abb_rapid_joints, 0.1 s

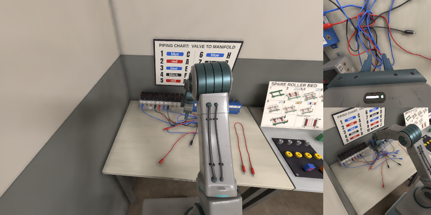R joints -5 37 -11 94 9 50 -85, 607 -24 100, 0 1 -100, -97 25 0, 30. Torso joints 508. Base. Camera 8 148 707, 75 -2 -66, -2 -100 0
MoveAbsJ [-4.9,36.7,-10.8,94.1,9.1,49.8,-85.0], vmax, fine, tool0;
g_MoveTo 30.1;
Set_torso [507.9];
Set_base [0.0,0.0,0.0];

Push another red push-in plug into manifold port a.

MoveAbsJ [-10.1,34.8,-7.7,97.6,3.5,47.9,-89.8], vmax, fine, tool0;
